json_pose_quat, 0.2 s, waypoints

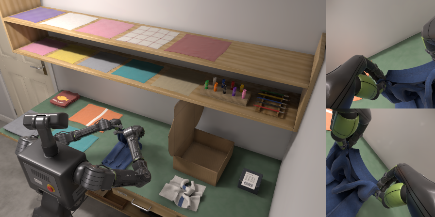R 620 -82 123, 26 -1 -97, 91 34 24, 0, tips 16 42 122, 20 57 125, 4 57 125, -12 53 122, -27 55 109. L 619 62 130, 28 -2 -96, -93 -24 -27, 0, tips 16 -43 122, 20 -56 125, 4 -56 125, -12 -52 122, -28 -54 109. Base. Camera -572 -899 1384, 72 38 -58, 46 -89 0
{"right": {"position": [0.620, -0.082, 0.123], "rotation": [0.112, 0.570, 0.811, 0.070], "gripper": 0.000, "thumb": [0.016, 0.042, 0.122], "index": [0.020, 0.057, 0.125], "middle": [0.004, 0.057, 0.125], "ring": [-0.012, 0.053, 0.122], "little": [-0.027, 0.055, 0.109]}, "left": {"position": [0.619, 0.062, 0.130], "rotation": [0.078, -0.780, 0.610, -0.119], "gripper": 0.000, "thumb": [0.016, -0.043, 0.122], "index": [0.020, -0.056, 0.125], "middle": [0.004, -0.056, 0.125], "ring": [-0.012, -0.052, 0.122], "little": [-0.028, -0.054, 0.109]}, "base": [0.000, 0.000, 0.000]}

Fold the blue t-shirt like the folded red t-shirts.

{"right": {"position": [0.621, -0.081, 0.123], "rotation": [0.111, 0.570, 0.811, 0.069], "thumb": [0.016, 0.053, 0.118], "index": [0.020, 0.049, 0.122], "middle": [0.004, 0.054, 0.123]}, "left": {"position": [0.620, 0.062, 0.129], "rotation": [0.077, -0.780, 0.610, -0.119], "thumb": [0.017, -0.052, 0.118], "index": [0.020, -0.048, 0.122], "middle": [0.004, -0.053, 0.123], "ring": [-0.012, -0.053, 0.122], "little": [-0.028, -0.055, 0.109]}, "base": [-0.054, -0.002, 0.000]}
